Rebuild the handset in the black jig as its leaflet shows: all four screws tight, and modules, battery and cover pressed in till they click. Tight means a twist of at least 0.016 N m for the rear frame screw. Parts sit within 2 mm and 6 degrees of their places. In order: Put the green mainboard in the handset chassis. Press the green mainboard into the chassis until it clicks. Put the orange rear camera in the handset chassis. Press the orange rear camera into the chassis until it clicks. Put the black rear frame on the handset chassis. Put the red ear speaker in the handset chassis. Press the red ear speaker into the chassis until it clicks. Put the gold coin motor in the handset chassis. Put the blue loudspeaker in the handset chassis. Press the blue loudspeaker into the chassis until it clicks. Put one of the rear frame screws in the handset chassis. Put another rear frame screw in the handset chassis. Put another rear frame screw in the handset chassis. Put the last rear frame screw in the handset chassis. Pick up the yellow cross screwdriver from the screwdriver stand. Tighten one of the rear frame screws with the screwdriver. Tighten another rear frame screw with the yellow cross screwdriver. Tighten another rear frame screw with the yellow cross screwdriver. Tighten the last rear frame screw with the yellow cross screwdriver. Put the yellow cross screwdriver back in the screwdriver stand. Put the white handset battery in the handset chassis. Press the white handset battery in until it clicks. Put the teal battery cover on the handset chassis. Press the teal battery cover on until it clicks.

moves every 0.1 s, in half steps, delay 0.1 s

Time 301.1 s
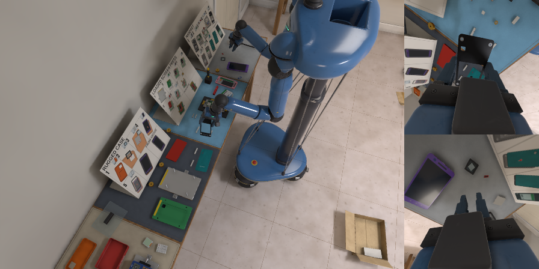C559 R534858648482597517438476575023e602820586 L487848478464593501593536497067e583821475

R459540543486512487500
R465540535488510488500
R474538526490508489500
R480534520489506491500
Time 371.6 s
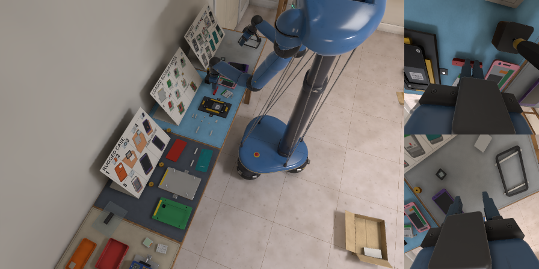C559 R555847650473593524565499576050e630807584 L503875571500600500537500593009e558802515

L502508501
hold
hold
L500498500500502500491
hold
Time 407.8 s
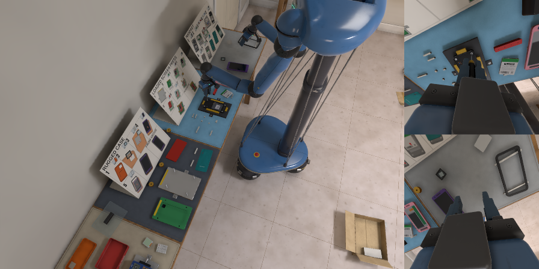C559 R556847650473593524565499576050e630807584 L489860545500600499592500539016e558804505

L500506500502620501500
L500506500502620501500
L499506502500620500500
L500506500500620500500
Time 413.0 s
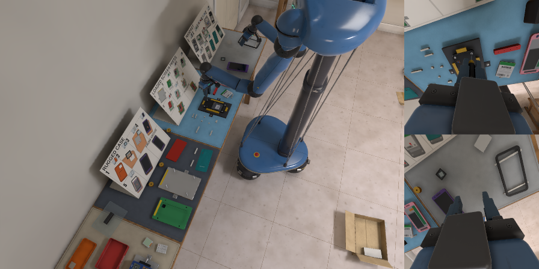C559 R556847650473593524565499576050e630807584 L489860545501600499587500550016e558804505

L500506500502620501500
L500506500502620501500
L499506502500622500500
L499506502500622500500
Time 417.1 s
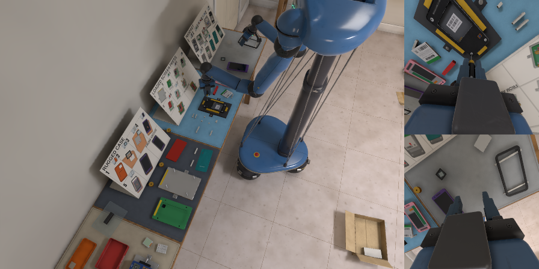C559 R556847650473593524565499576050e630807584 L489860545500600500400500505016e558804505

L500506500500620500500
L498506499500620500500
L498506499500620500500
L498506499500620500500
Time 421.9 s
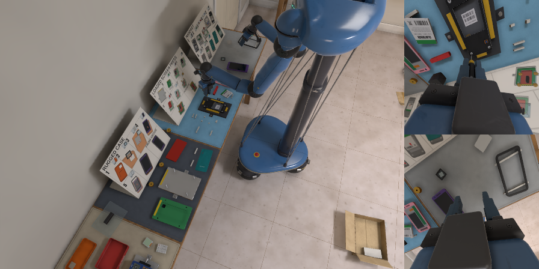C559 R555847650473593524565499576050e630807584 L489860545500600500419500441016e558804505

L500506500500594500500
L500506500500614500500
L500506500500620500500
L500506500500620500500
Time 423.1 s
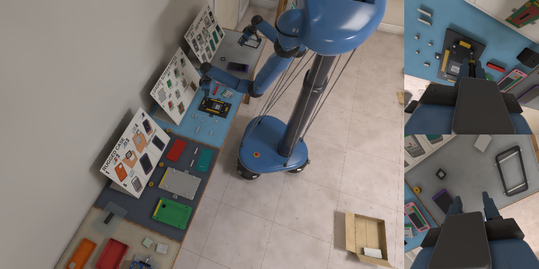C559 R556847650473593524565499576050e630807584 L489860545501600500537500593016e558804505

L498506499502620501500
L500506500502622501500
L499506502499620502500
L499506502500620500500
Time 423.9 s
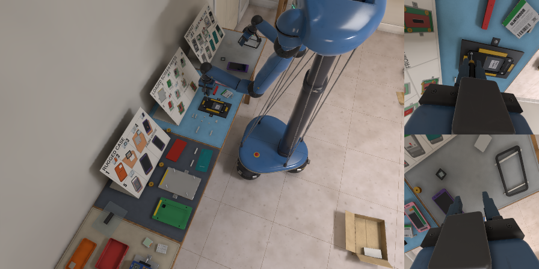C559 R556847650473593524565499576050e630807584 L489860545500600499582499443016e558804505

L500506500502614501500
L502508501502570501500
L500508500500526500500
hold
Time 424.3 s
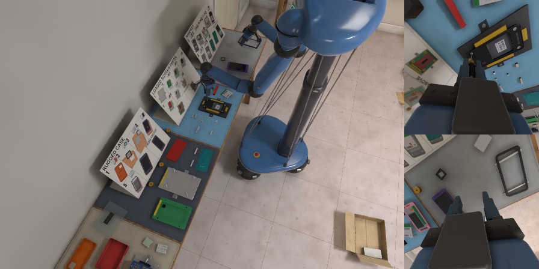C559 R556847650473593524565499576050e630807584 L489860545500600499542500409016e558804505

hold
L500500500
L503492499502498501500
L505488498500480500500
L508488491500458500500
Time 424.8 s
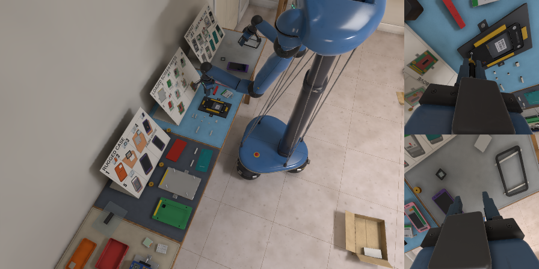C559 R555847650473593524565499576050e630807584 L490859545500600500544500410016e559805505

L515488485500432500500
L520488480500412500500
L520490480500402500500
L518494479501402498500
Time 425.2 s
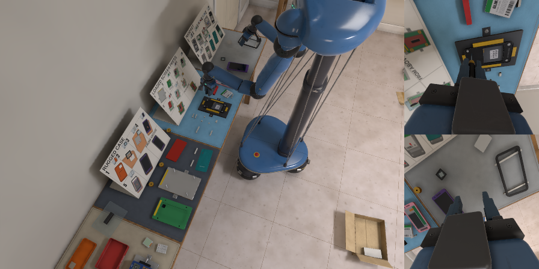C559 R555847650473593524565499576050e630807584 L493857541499600500585500447016e563806502

L518498479501402498500
L520500478500402500500
L520500480498402499500
L521500481498400499500
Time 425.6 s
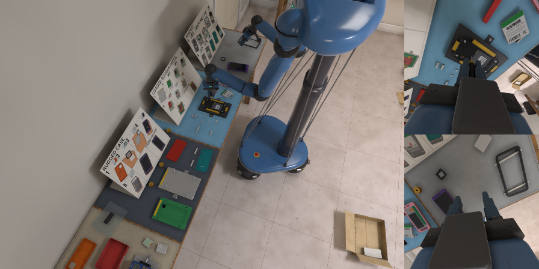C559 R555847650473593524565499576050e630807584 L497856537500600500600500510016e567806500

L520500480500402500500
L520500478500402500500
L520500478500402500500
L520500478500402500500
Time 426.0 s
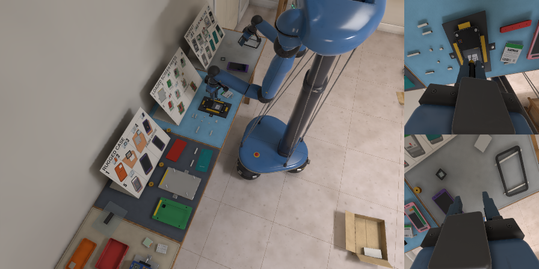C559 R555847650473593524565499576050e630807584 L502856532500600500558500581016e573807496

L520500480500402500500
L522500479500400500500
L520500478500402500500
L520502478500402500500
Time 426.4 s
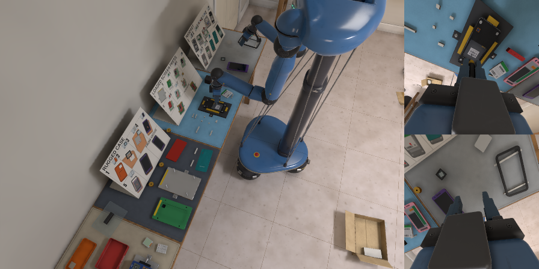C559 R555847650473593524565499576050e630807584 L506856527500600500487500599016e579808494

L520500480500402500500
L521500481500402500500
L520500480500402500500
L520500480500404500500
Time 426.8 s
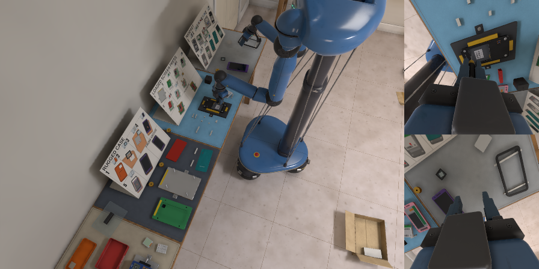C559 R555847650473593524565499576050e630807584 L511857523500600500423500564016e584808491

L516500483500422500500
L511500490498446499500
L507500494500470500500
L503500499500490500500
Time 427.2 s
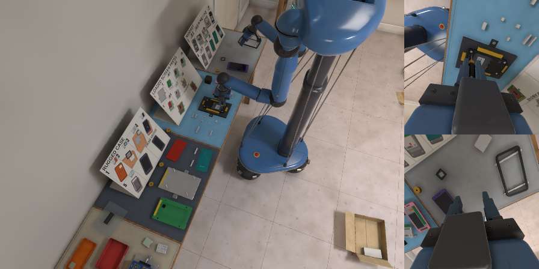C559 R555847650473593524565499576050e630807584 L514857520500600500402500517016e587807490

hold
hold
hold
L499508502
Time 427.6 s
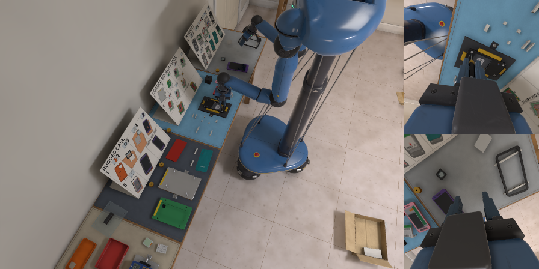C559 R555847650473593524565499576050e630807584 L514857520500600500401500515016e587807490

L499516502
L497514501
L499510502
L500508500
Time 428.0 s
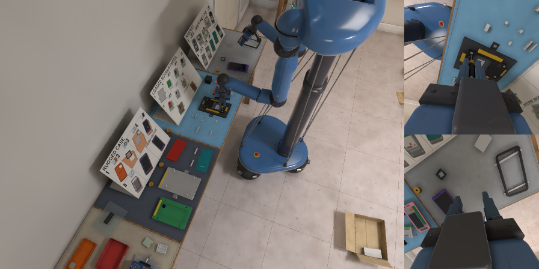C559 R555847650473593524565499576050e630807584 L513860520500600500401500515016e587807490

L500508500500506500500
L501508498502546501500
L500506500500588500500
L500506500500606500500
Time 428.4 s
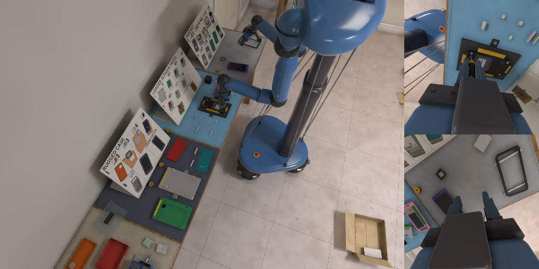C559 R556847650473593524565499576050e630807584 L513860520500600500408500538016e587807490

L500506500500608500500
L500506500500608500500
L500506500500610500500
L500506500500610500500
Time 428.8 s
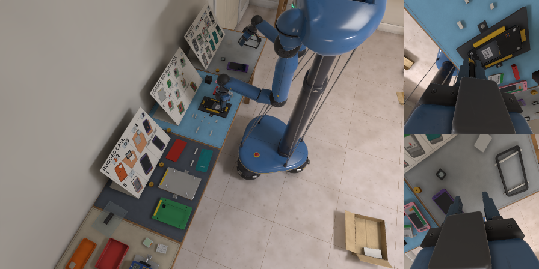C559 R556847650473593524565499576050e630807584 L514860520500600500474500597016e587807490

L500506500500610500500
L498506499501610498500
L498506499501610498500
L499506502500610500500
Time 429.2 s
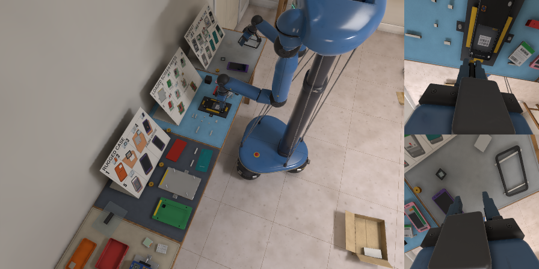C559 R556847650473593524565499576050e630807584 L513860520501600500554500584016e587807490

L499506502499610502500
L500506500502610501500
L500506500502610501500
L499506502500610500500
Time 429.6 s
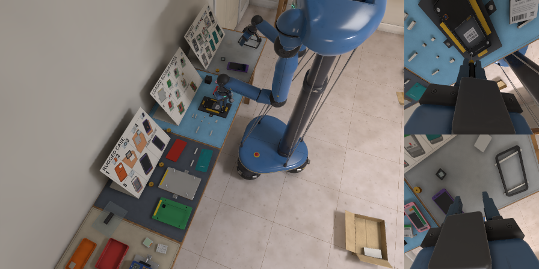C559 R556847650473593524565499576050e630807584 L514860520500600500598500517016e587807490

L499506502500610500500
L498506499503610499500
L500506500502610501500
L499506502500608500500
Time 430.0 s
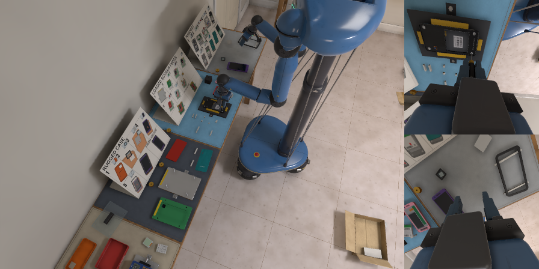C559 R555847650473593524565499576050e630807584 L513860520500600500579500439016e587807490

L499506502500602500500
L500506500502564501500
L500506500502522501500
hold
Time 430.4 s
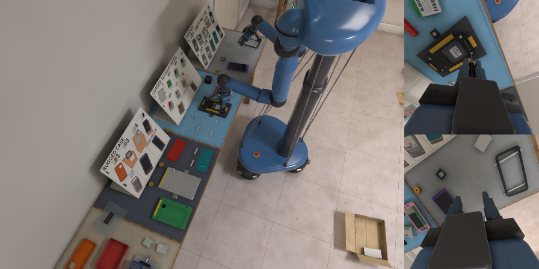C559 R555847650473593524565499576050e630807584 L513860520500600500542500409016e587807490

hold
L500500500
L499494502500494500500
L499492502500452500500
L500494500502406501500
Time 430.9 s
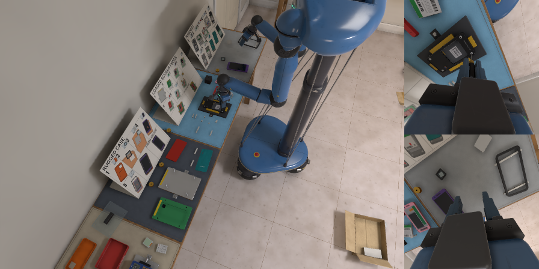C559 R555847650473593524565499576050e630807584 L513859520500600499548499412016e587807490

L501498498502386501500
L501500498500384500500
L500500500498382499500
L502500501500382500500
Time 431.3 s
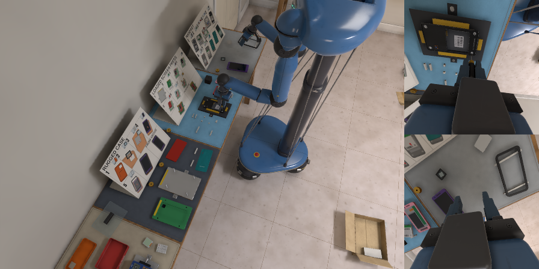C559 R555847650473593524565499576050e630807584 L513859520500600500598500479016e587807490

L500500500500382500500
L500498500500382500500
L500498500500382500500
L500500500500384500500
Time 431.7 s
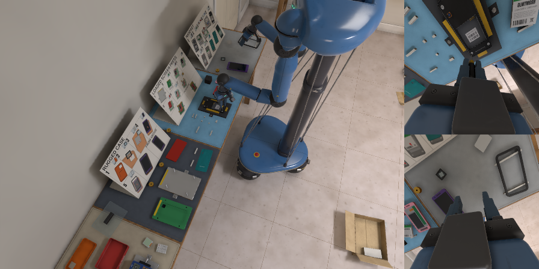C559 R555847650473593524565499576050e630807584 L513859520500600500577500563016e587807490

L500500500500382500500
L500500500500382500500
L500500500502382501500
L500500500502382501500
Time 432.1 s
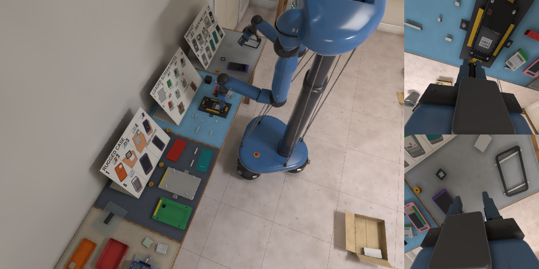C559 R555847650473593524565499576050e630807584 L513859520500600500499500600016e587807490

L500498500500382500500
L500498500500382500500
L500500500500382500500
L500500500500382500500
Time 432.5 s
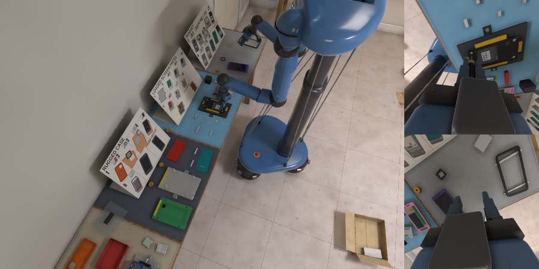C559 R555847650473593524565499576050e630807584 L513859520500600500421500562016e587807490

L500500500500382500500
L500500500500382500500
L500498500500384500500
L500500500500392500500
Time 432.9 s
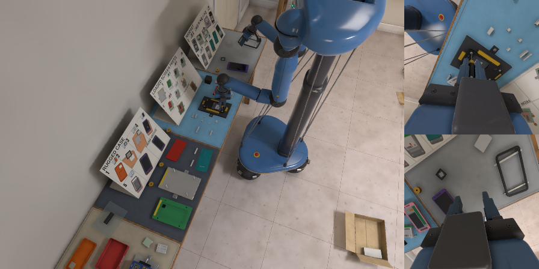C559 R555847650473593524565499576050e630807584 L513859520500600500403500477016e587807490

L500506500500432500500
L500512500500484500500
L500510500500546500500
L502508501499594502500
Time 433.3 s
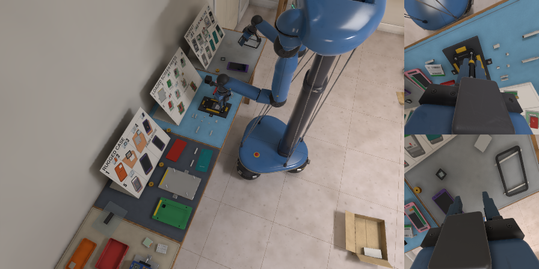C559 R555847650473593524565499576050e630807584 L513860520501600500416500446016e587807490

L500506500502614501500
L498506499501618498500
L500506500500620500500
L500506500500620500500
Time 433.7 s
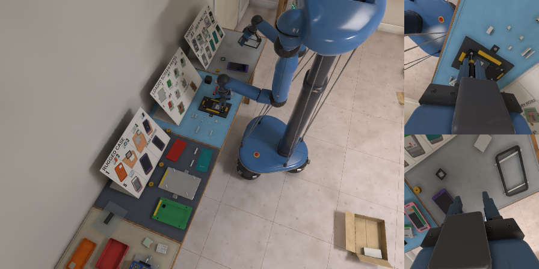C559 R555847650473593524565499576050e630807584 L513860520501600500404501527016e587807490

L500506500500620500500
L500506500500620500500
L500506500500620500500
L500506500500620500500
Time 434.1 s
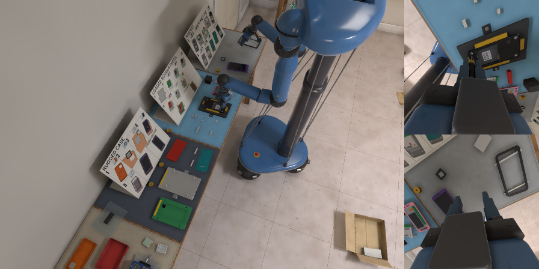C559 R556847650473593524565499576050e630807584 L514860520500600499451500587016e587807490

L500506500500620500500
L497506501501620498500
L497506501501620498500
L500506500502620501500
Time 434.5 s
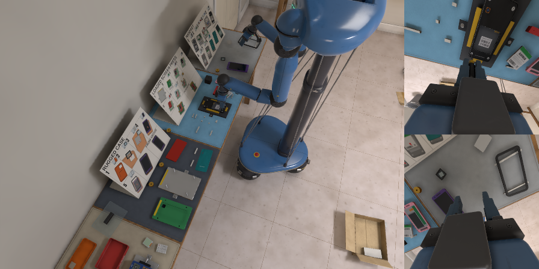C559 R556847650473593524565499576050e630807584 L513860520500600499537500593016e587807490

L500506500502620501500
L499506502500620500500
L499506502500620500500
L500506500502620501500
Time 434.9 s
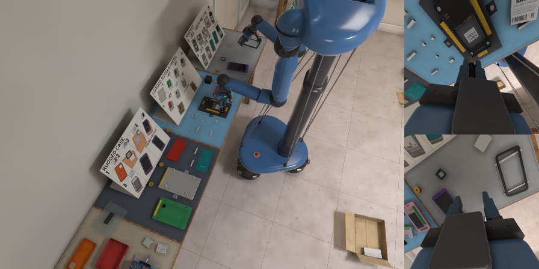C559 R556847650473593524565499576050e630807584 L513860520500600499598500518016e587807490

L500506500502620501500
L499506502500620500500
L499506502500620500500
L500506500502612501500
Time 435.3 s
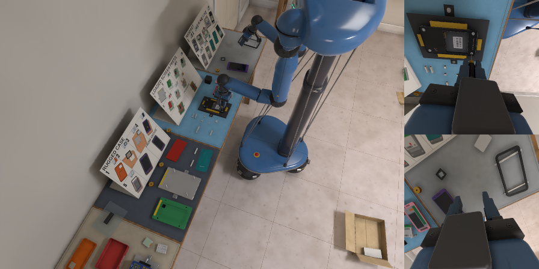C559 R556847650473593524565499576050e630807584 L513860520500600499575499434016e587807490

L500506500502570501500
L499506502500526500500
hold
hold
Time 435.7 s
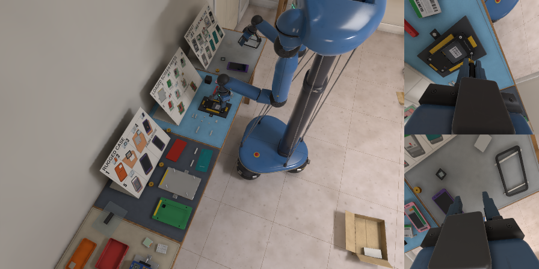C559 R556847650473593524565499576050e630807584 L513860520500600499542499409016e587807490

L500500500
L500494500502492501500
L500492500502450501500
L499494502500406500500
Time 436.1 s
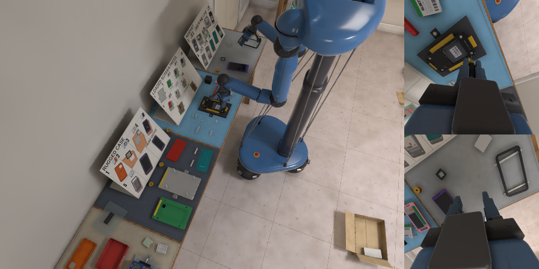C559 R555847650473593524565499576050e630807584 L513859520500600500548500413016e587807490

L500498500500388500500
L500500500500384500500
L500500500500382500500
L500500500500382500500
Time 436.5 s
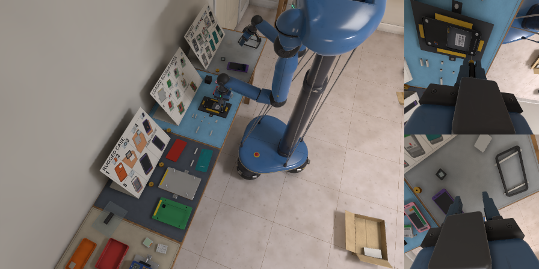C559 R555847650473593524565499576050e630807584 L513859520500600500599500489016e587807490

L500500500500382500500
L500500500500382500500
L500498500500382500500
L502498501500382500500
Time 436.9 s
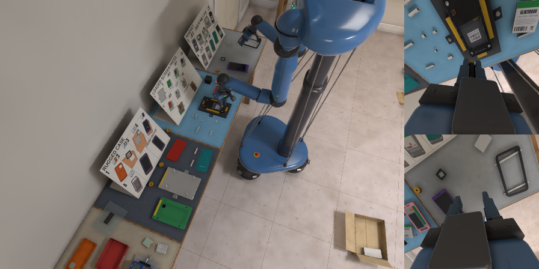C559 R555847650473593524565499576050e630807584 L513859520500600500578500563016e587807490

L500500500500382500500
L500500500500382500500
L500500500500382500500
L500500500500382500500
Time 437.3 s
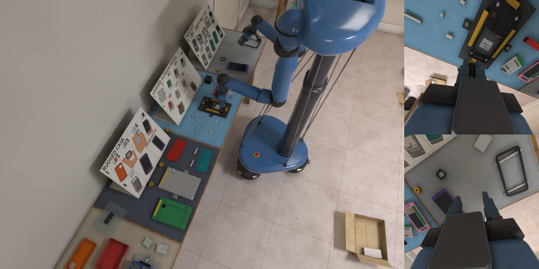C559 R555847650473593524565499576050e630807584 L513859520500600500488501599016e587807490

L501498498502382501500
L501498498502382501500
L500500500500382500500
L500500500500384500500
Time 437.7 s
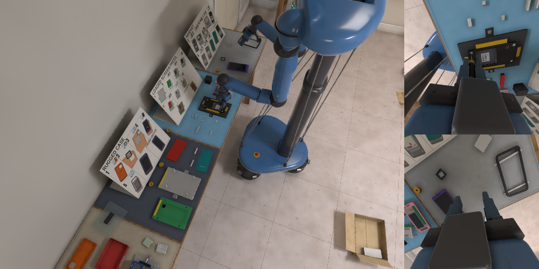C559 R555847650473593524565499576050e630807584 L513859520500600500415500552016e587807490

L500500500500382500500
L500500500500382500500
L500500500500382500500
L500500500500390500500
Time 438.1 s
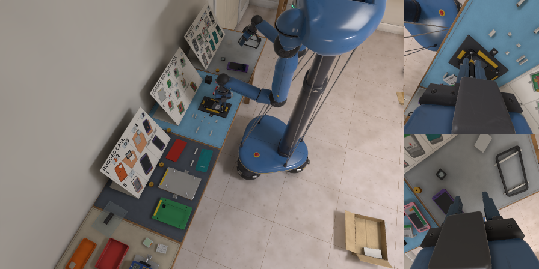C559 R555847650473593524565499576050e630807584 L513859520500600500406500466016e587807490

L503506499500432500500
L501512498500486500500
L500510500500546500500
L497506501500594500500
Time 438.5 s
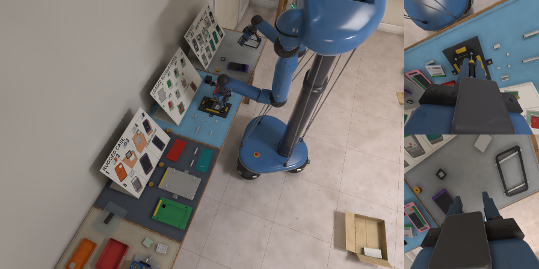C559 R556847650473593524565499576050e630807584 L514860520500600500412500453016e587807490

L497506501500614500500
L499508502500618500500
L499506502500620500500
L500506500502622501500
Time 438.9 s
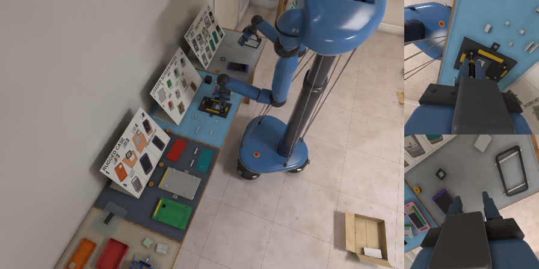C559 R556847650473593524565499576050e630807584 L514860520500600499407501537016e587807490

L500506500502620501500
L499506502500620500500
L499506502500620500500
L498506499503620499500
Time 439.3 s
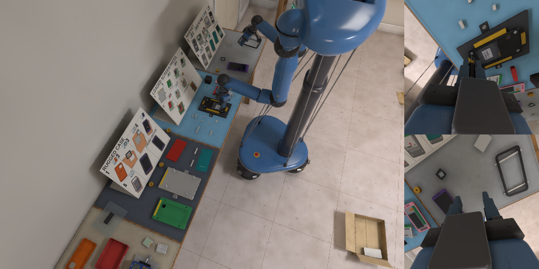C559 R556847650473593524565499576050e630807584 L514860520500600499471501596016e587807490

L498506499503620499500
L497506501500620500500
L499506502499620502500
L498506499502620501500
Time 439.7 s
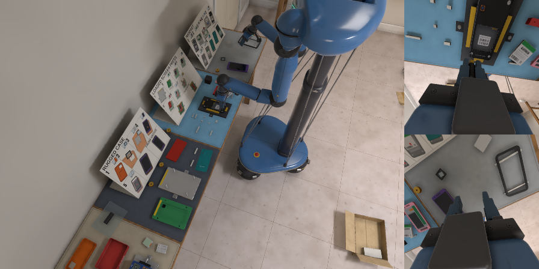C559 R556847650473593524565499576050e630807584 L514860520500600499557500582016e587807490

L500506500502620501500
L499506502500620500500
L499506502500622500500
L499506502500620500500
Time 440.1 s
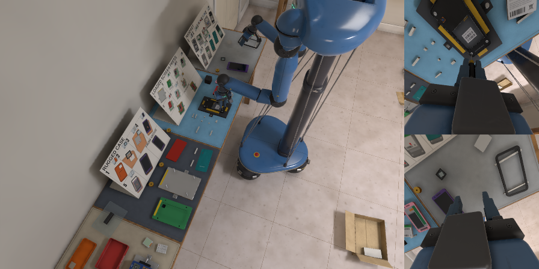C559 R555847650473593524565499576050e630807584 L513860520501600499600500506016e587807490

L500506500502620501500
L500506500502622501500
L499506502500620500500
L499506502500610500500
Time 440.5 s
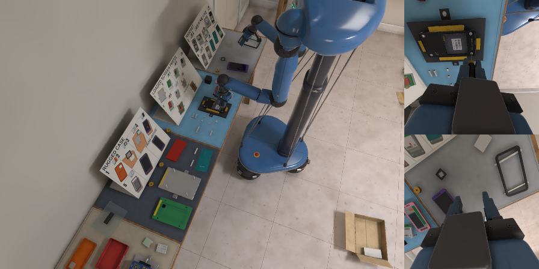C559 R556847650473593524565499576050e630807584 L513860520500600499567499426016e587807490

L500506500502570501500
L500506500502526501500
hold
hold
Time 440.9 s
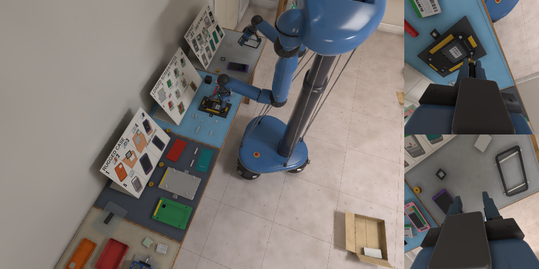C559 R555847650473593524565499576050e630807584 L514860520500600500542500409016e587807490

L500500500
L500494500500494500500
L499492502500452500500
L499494502500406500500
L500498500500386500500
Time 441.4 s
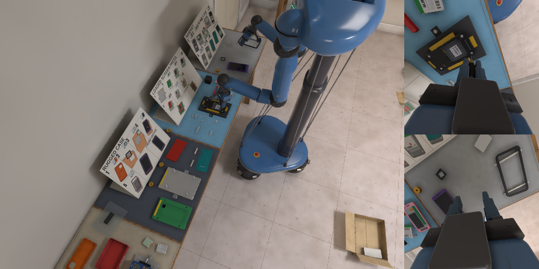C559 R555847650473593524565499576050e630807584 L513859520500600500564500423016e587807490

L500500500500382500500
L500500500500384500500
L500500500500384500500
L500498500500382500500
